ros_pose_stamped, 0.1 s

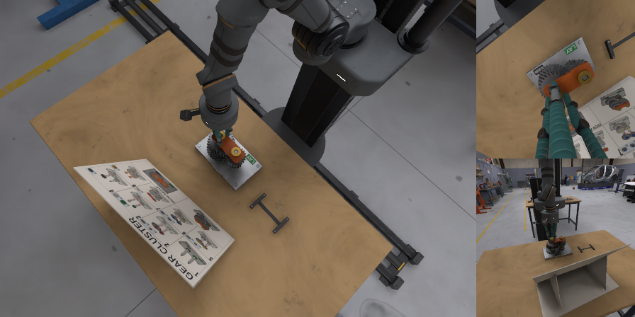R 500 -37 142, 0 0 -100, -18 98 0, 31. Base. Camera 721 246 953, -24 -22 -94, -74 67 3
pose: {position: {x: 0.5003, y: -0.0365, z: 0.1424}, orientation: {x: -0.089, y: 0.996, z: 0.000, w: 0.000}}
gripper: {position: 0.0309}
base: {forward: 0.0000, left: 0.0000, turn_left: 0.000}

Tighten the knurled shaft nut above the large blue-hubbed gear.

pose: {position: {x: 0.5003, y: -0.0356, z: 0.1425}, orientation: {x: -0.089, y: 0.996, z: 0.000, w: 0.000}}
gripper: {position: 0.0228}
base: {forward: 0.0000, left: -0.0001, turn_left: 0.000}
